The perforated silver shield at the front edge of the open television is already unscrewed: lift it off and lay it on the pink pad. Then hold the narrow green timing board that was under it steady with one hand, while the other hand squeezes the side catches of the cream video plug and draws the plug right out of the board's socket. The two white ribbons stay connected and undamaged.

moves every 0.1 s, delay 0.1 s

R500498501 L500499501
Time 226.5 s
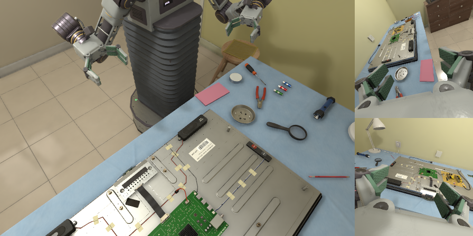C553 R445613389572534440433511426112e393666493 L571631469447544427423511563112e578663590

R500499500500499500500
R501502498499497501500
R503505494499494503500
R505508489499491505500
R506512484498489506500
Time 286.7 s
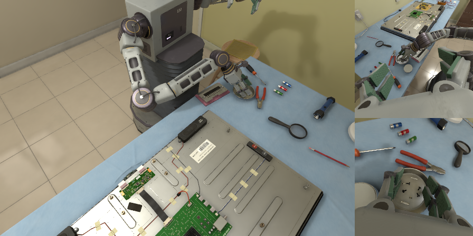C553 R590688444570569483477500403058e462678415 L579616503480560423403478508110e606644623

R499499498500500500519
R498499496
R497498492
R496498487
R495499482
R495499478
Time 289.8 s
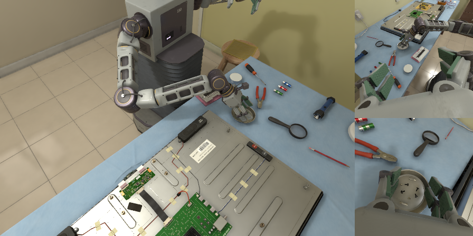C553 R582686405570570483477499403069e445672409 L579616503480560423403478508110e606644623

R508465494498503495500
R518464488497503493495
R528476479497503492500
R537488472497504492497
R540495470497504493500
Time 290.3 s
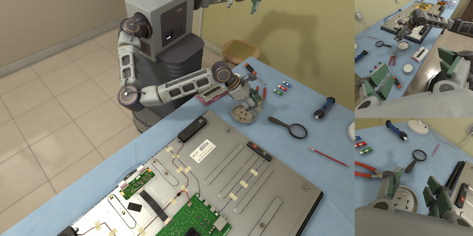C553 R590670399576561478473499404062e452669408 L579616503480560423403478508110e606644623

R540495470497504492497
R540495470497504492500
R540495470497504492497
R540495470497504492500
R539495470497504492497
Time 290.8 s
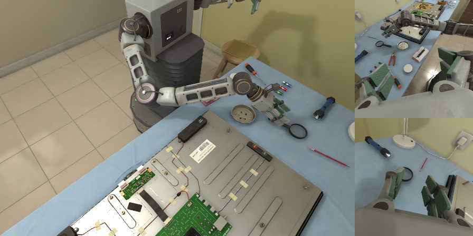C553 R613668382581550470466499406053e471669413 L579616503480560423403478508110e606644623

R535495472497504493500
R531495475497503494500
R527495478497503494500
R523496481497503495500
R521496483498503495497
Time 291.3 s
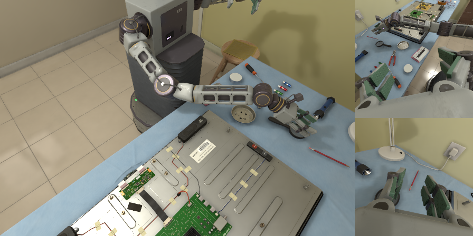C553 R633666368585539463460499408050e490662421 L579616503480560423403478508110e606644624

R517496486499502496500
R511497490499502497500
R504498494
R500499498
hold
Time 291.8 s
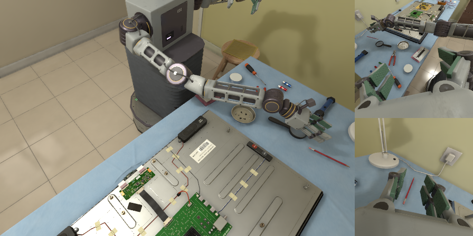C553 R642666361585533460457500410047e502654429 L579616503480560423403478508110e605644624

hold
hold
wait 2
R496498502
hold
R496498501
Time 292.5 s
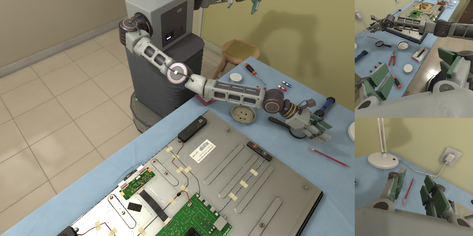C553 R642666361585533459457500410047e503654429 L579616503480560423403478508110e605644624

hold
hold
R498499501 L498499500
R498504501e502504502 L498504500e499506500
R497512501e502513501 L499513500e500514500
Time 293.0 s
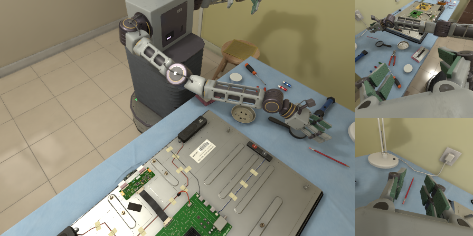C553 R642666361585533459457500410047e502655429 L579616503480560423403478508110e605644624

R497521501e502522502 L499521500e501523498
R498522501e503523503 L499523500e500525499
R498524502e503523503 L498524500e500525500
R498521501e503521503 L498521500e501524498
R497515501e503518502 L498515500e502521495
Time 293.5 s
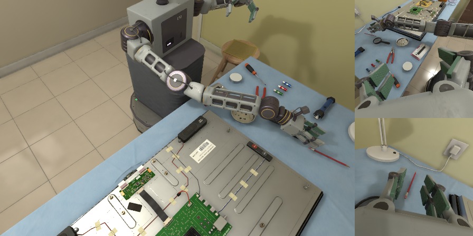C553 R642678361585533459457500410047e502666429 L579628503480560423403478508110e605655625

R497506501e503510502 L499507500e502513495
hold
hold
hold
hold
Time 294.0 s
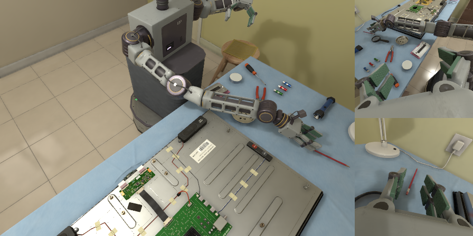C553 R642682361585533459457500410047e502671429 L579632503480560423403478508110e605660624

hold
hold
R498498501
hold
hold
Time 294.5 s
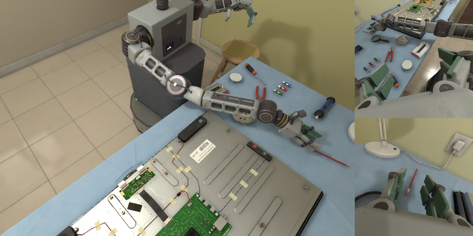C553 R642682361585533459457500410047e502671429 L579632503480560423403478508110e605660624

hold
R499501500499500499492
R501505500499501499482
R503507500500501499500
R504507500499501498488
R502507500
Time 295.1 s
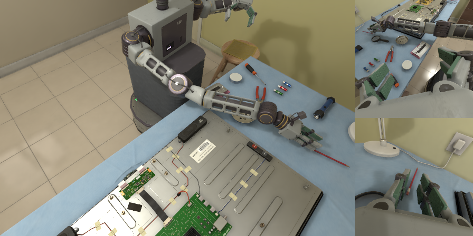C553 R643685361585532459456500410029e504671431 L579632503480560423403478508110e605660624

R500508500
R499506500
R498506502
R497505502
R496505502
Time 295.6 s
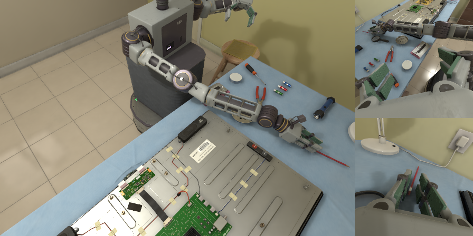C553 R645689360585530458456499410022e509669436 L579632503480560423403478508110e605660624

hold
R496500502
hold
hold
R496500502500500500485
hold
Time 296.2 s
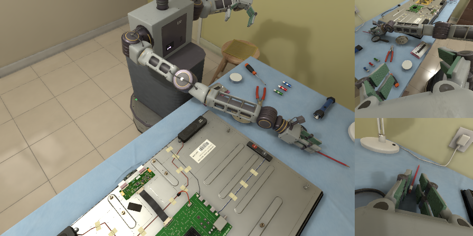C553 R645691360586530458456500410022e509669436 L579632503480560423403478508110e605660624

hold
hold
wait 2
R496499501500500500497
hold
hold
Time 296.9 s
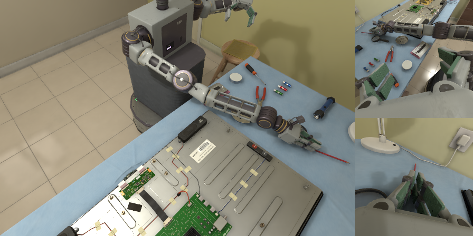C553 R645691361586530458456500410006e509669436 L579632503480560423403478508110e605660624

hold
hold
R496499501
hold
hold
R495498499
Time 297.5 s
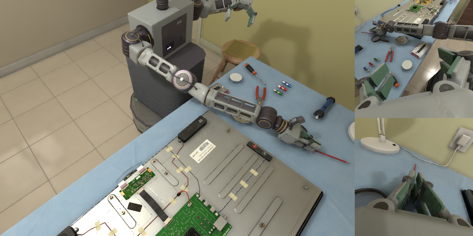C553 R645691360586530458456500410006e509669436 L579632503480560423403478508110e605660624

R493496497
R490496494
R489495493500500500500
R488496491
R488497491
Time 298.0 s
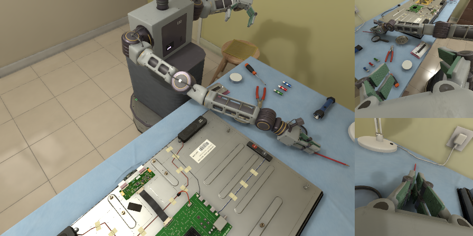C553 R643690357585530458456500410006e507670434 L579632503480560423403478508110e605660624

R487498490
R487498490
R488498491
R488499492
R490499493501500501500
